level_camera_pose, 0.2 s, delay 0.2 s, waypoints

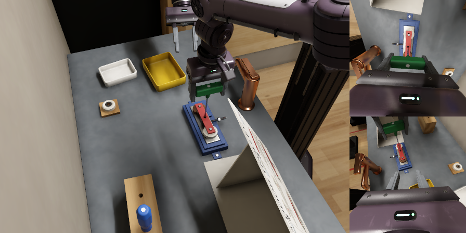R 25 606 758, 6 66 -75, -100 0 -9, 45. L 79 618 577, 0 100 0, -96 0 -27, 76. Base. Camera 774, -1 78 63, 100 2 0
R506651439506566425400500491045 L520655394500600500404500473076 B500500500

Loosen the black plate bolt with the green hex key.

R506652439506566425400500491045 L519655394499600500428500431066
